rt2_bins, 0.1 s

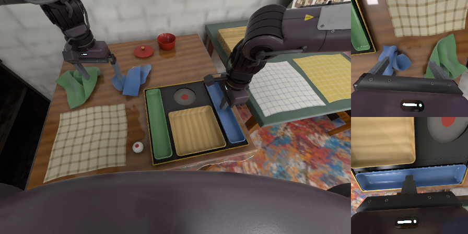R 420 -181 734, 0 0 -100, 98 20 0, 0. L 506 266 802, 0 0 -100, 0 100 0, 110. Base. Head 0 60. Camera 121 0 1170, 50 0 -87, 0 -100 0

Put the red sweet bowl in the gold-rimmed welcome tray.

0 128 128 132 128 128 128 255 128 128 128 128 128 128 0 128 128 128 128 128
